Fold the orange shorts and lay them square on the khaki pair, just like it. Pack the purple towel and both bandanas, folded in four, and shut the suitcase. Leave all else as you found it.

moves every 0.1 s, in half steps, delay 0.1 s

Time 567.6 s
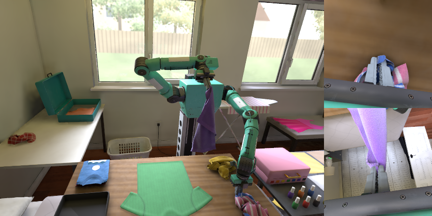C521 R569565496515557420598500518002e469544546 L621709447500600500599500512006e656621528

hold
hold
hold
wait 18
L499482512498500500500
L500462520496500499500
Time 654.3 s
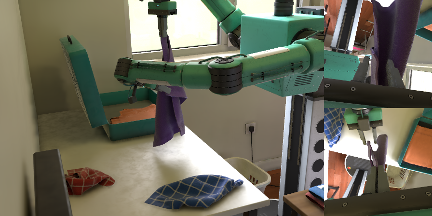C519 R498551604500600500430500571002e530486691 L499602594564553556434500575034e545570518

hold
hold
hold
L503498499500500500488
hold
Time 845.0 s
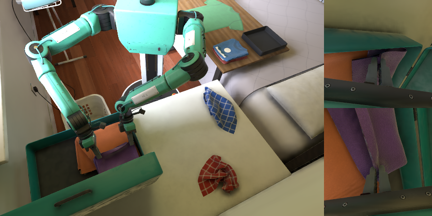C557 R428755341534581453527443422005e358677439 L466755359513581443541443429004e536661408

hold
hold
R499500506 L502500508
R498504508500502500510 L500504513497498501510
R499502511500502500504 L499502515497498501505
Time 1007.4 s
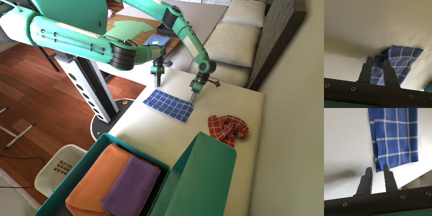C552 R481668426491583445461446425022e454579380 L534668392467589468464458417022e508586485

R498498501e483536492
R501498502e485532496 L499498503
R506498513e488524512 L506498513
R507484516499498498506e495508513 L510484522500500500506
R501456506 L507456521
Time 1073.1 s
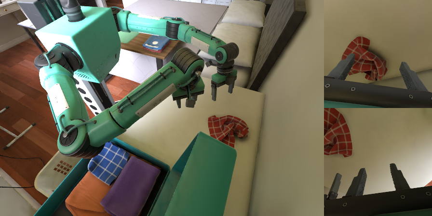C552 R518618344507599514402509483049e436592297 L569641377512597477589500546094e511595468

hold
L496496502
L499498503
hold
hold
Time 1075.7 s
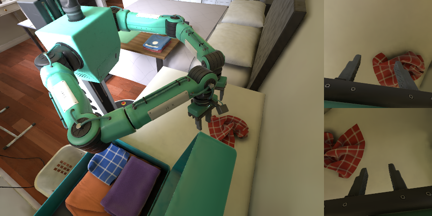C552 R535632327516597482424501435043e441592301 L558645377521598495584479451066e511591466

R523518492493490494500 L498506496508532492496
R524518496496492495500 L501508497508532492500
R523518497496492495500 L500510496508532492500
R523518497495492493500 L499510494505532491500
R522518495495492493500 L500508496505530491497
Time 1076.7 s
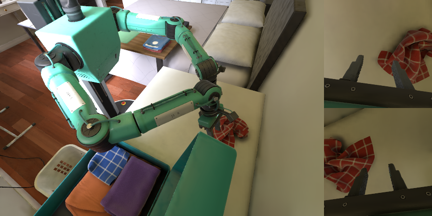C552 R548643322529593478437501423043e444597304 L558650373532595494540481410055e510592465

R524518494495492493500 L502508495508532492500
R524518494495492493500 L501508493508532492500
R522518495498492495500 L499510492508532492496
R522518495496490495500 L499510494505532491500
R523516497495490493500 L499508494505532491500
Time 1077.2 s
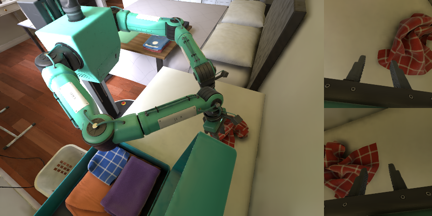C552 R555648320535591477443502418043e446599306 L559653371536593490511485402051e510594465

R524518496495492493500 L500508496508532492500e498500496
R524518496495492493500 L499508494508532492497
R522518495495492493500 L499508494506530493500
R523516497495492493500 L499508494506530493500
R523516497498492495500 L499508494507532490500
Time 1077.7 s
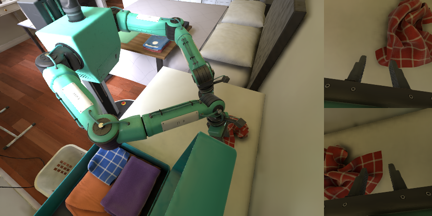C552 R561653319542588476450501414043e448602308 L559656369539591485481491402048e510594466

R523518497498490495500 L499508494507532490496
R522518495495490493500 L499508494508532492500
R522516495495492493500 L498508495506530493500
R514508498 L497506497503520497500
R503500503499498498500
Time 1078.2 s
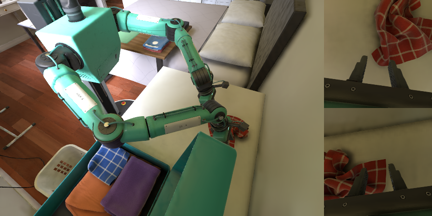C552 R567659317548585477456500410043e450605310 L559659366540589479455500411044e511595466

hold
L498496501
hold
hold
hold
R497496503
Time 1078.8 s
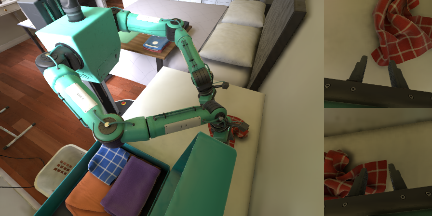C552 R567659317548585477457500410043e450606311 L559659366540589479453500411044e511596466

hold
R499496503
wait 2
R505514498 L505514502499500498500
R513534494500500500497e519510522 L511532500499500498497
R516544493 L513542499
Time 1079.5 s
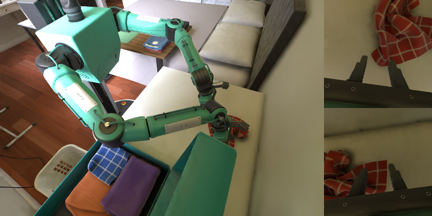C552 R568659317548585477457500410043e450606311 L560660366540589479453500411044e510596466

R516540491 L513538499
R508532494 L507532501
R504524498 L503522501
R500518500 L500518500
R501516502 L502516499
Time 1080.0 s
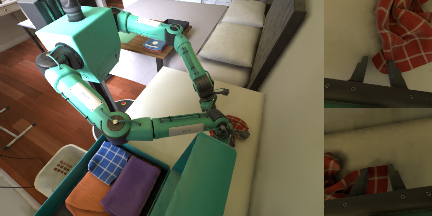C552 R571669315548585477457500410040e453610316 L563669366540589479454500411041e509602463

L501510502
R499504503
L499506503502498499500
hold
hold
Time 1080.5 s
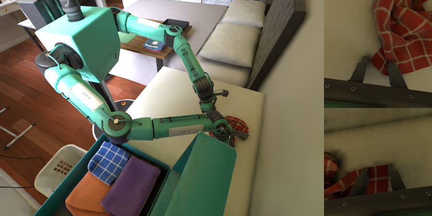C552 R572672315548585477457500410040e453611316 L563671365541589478454500411040e508603462

R499506503 L501508502
R499508503499500503497 L501510502500500500497
hold
R498508501499500503497 L500510504503500501496
Le496500491
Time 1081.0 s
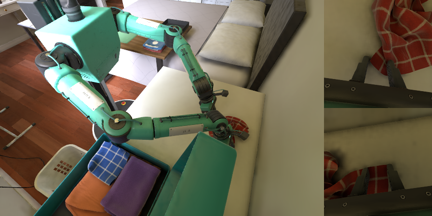C552 R572672315548585477457500410034e454611317 L563671365541589478454499411035e508603462

R497508499500500500497 L501510506502500499497
L501510506502500499500
R497508497499500503497 L501510506503500501497
hold
R497508499499502503497 L502510505503500501497
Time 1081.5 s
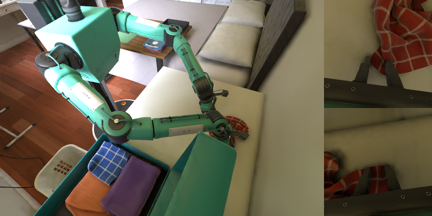C552 R572672315549585478457501410029e454611317 L563671365541589478454499411030e508603462

hold
L501510506502500499497
hold
hold
hold
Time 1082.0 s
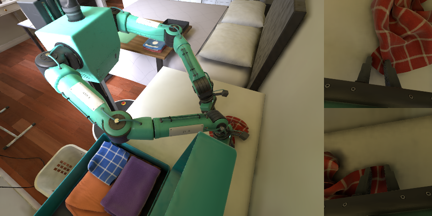C552 R572672315548585478457501410026e454611317 L563671365541588478453499411025e508603462

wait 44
R497508497498500501497 L501510506504498500497
hold
R497508497499500503497 L502510505503500501500
R497508499 L502510505503500501497
hold
L500510504502500499500
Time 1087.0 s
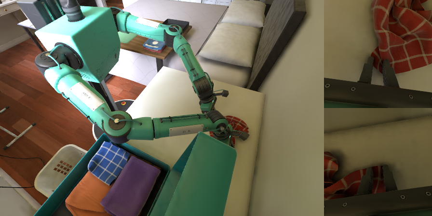C552 R572672315548585478457501410020e454611317 L563671365541589478454500411019e508603462

R497508499498500501497 L501510506502500499497
hold
R497508497499500503497 L501510506503500501497
hold
R497508499499502503497 L500510504502500499497
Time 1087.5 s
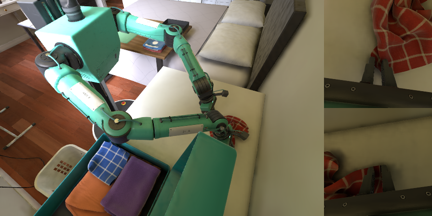C552 R572672315548585478457501410015e454611317 L563671365541589478454500411014e508603462

hold
R497508499498500501497 L501512506501498502497
hold
L501512506503500501503
R497508497501500502497 L501510506503500501497
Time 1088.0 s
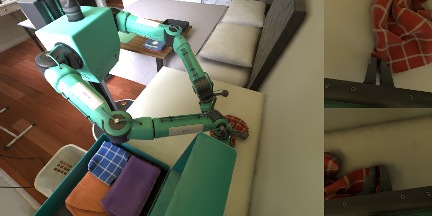C552 R572672315549584477457500410009e454611317 L563671365541589478454499411007e508603462

L500510504503500501497
R496508500499500503505
hold
R498508501
hold
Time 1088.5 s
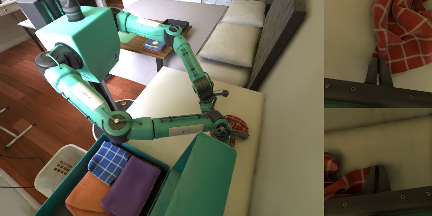C552 R572672315548585477457500410005e454611317 L563671365541589479454500411005e508603462

L499510503500500500500
hold
hold
R500500500500500500500 L501500502500500500500
hold
hold
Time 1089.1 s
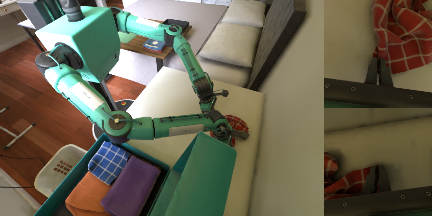C552 R572671315548585477457500410005e454611317 L563671365541589479454500411005e508603462

L497500503
R497500503
R497500503500500500497 L499500503500500500497
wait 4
R498500501500500500506 L497500503500500500506
hold
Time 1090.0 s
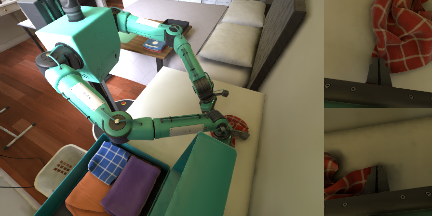C552 R572671315548585477457500410002e454611317 L563671365541588478454500411002e508602462

L499500503
hold
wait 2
R490484502 L494484507
R483466505 L491468510
R479454507 L490458513501500502500
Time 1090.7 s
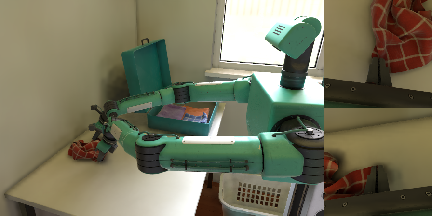C523 R407670538449585515529500596002e525610554 L424669489456589515533500595002e491601401

R522454496 L514458490
R520456499501500498500 L514458490
R518460497 L512462491
R512474497 L509476494
R505488497
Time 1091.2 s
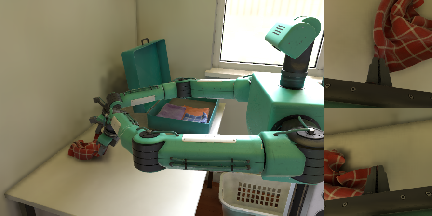C523 R412660538450585516529499596002e528605561 L426660488457589515533500595002e490596396

hold
hold
hold
hold
hold
R515492496493514498500 L506492490503488495500
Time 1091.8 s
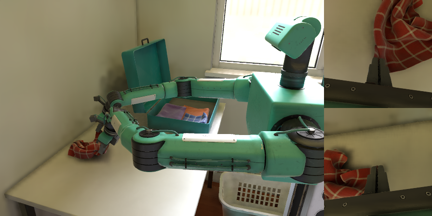C523 R413658538450585516529499596002e528605561 L427658487457589515533500595002e490595395

R527486491487526497500 L508486483506476490500
R534482487486530495500 L509482481507472488500
R534484489486530493500 L511484480507472488500
R532484487484530494500 L511484480507470488500e499492498
R532484487484528494500 L511484480508470490500
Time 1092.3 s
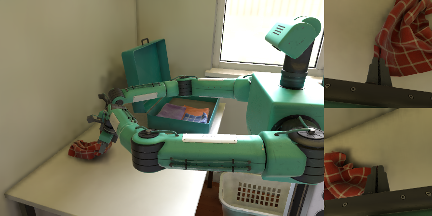C523 R419655536457589517550508586002e529604563 L429655483462592511512493599002e490594394

R532484487486528493500 L512484482508472490500
R534484489486530493500 L511484480507472488500
R532482487486530493500 L509484481507470488500
R532484487486530493500 L509484481507470488500
R532484487484530496500e501496504 L510484483507472488500
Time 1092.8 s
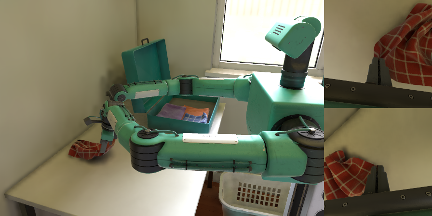C523 R427652533466593514571516568002e530604565 L431652479469595508484486598002e489593391

R532484487484530496500 L510484483508472490500
R532482487484528494500 L510484483508472490500
R534484487486530493500 L512484482507472488500
R536488486488530493500 L513486480505470488500
R540490485487530491500 L516488481503470489500e500494494
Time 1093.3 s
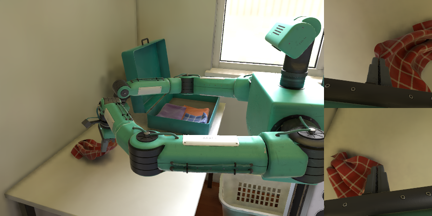C523 R435648530474596510588520544002e532603567 L433648475478597508458483589002e489592388

R541490485487530491500 L516490483503470487500
R541488485489530490500 L516488481503470487500
R540490485489528490500 L516490481503470487500
R540490485489530490500 L516490481505470488500
R540490485489530490500 L516492481505470486500
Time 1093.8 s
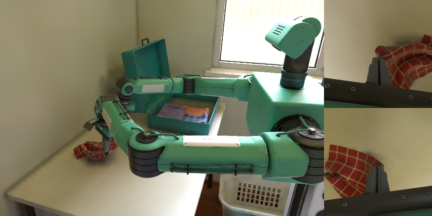C523 R445646527483598505597516520002e534604569 L437646471486599506436486575002e489591386

R539490483489530490500 L516490481503470487500
R541492483487530491500 L516488483503470487500
R541490485488530493500 L516490483503470489500
R540490485490530492500e511500511 L516490481503470489500
R539490483489530490500e508502508 L516488483505470488500e500498485
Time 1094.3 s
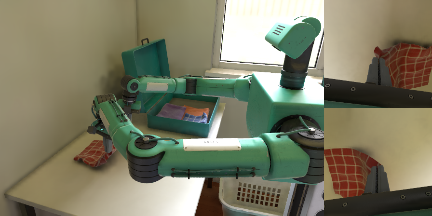C523 R455644523491600498599509491002e538606572 L440644467495600507416492554002e489592382

R539490483489528490500 L516488483505470486500
R538490486489528490500 L514490484503472487500
R524494489492518494500 L510494489502482491500
R509496495
hold
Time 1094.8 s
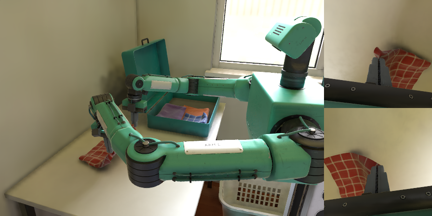C523 R463642520497600491594500467002e541608575 L444642463504599510405500533002e489592378

hold
hold
R501494498 L503494497
R501486498e497488497 L503486497e501490504
R501476498e497476497 L501476498e499478504
R503464497e497466497 L502464499e500466506
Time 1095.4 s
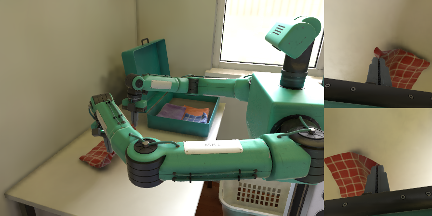C523 R463641520497599490594499467002e541607575 L444641463504599510405501532002e489592377

R503456497e497460497 L502456499e500460506
R501444498e495452497 L502444499e502452506
R502446499e495456497 L501446498e499458504
R502454499e495464497 L501454498e502466506
R501466498e497470495 L501466498e499472504
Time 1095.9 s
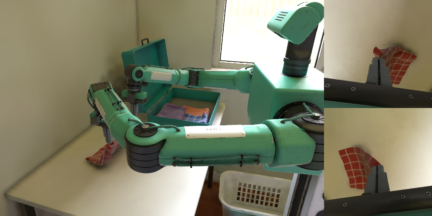C523 R463630520497599490594500467002e541596575 L444629464504599510405500532002e488580377

R501464498e497464495 L501464498e501466504
R501458498e497458497 L503458497e501458504
R502452499e497458497 L503452497e499458504
R502456499e497460497 L504456499e500462506
R501456498e497460497 L502458499e500460506
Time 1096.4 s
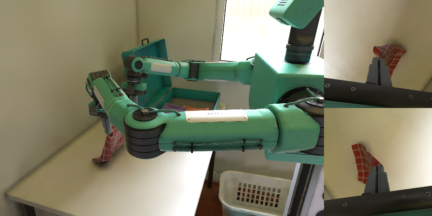C523 R463619520497599490594500467002e541585575 L444619463504599510405500532002e488570377

R501458498e497460497 L501460498e500462506
R501456498e497460497 L501456498e499462504
R503458497e497462497 L503458497e499462504
R503460497e497464497 L501460498e499462504
R501462498e497466497 L501462498e500466506
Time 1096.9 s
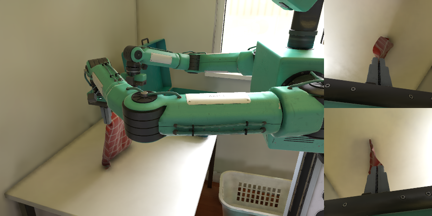C523 R463610520497599490594499467002e541575575 L444609463504599510405500532002e488560377

R502462499e497466497 L501462498e500468506
R501462498e497466497 L502462499e500468506
R503464497e497468497 L504464499e500468506
R501464498e497468495 L503466497e499468504
R502468499e499466496 L501468498e501468504
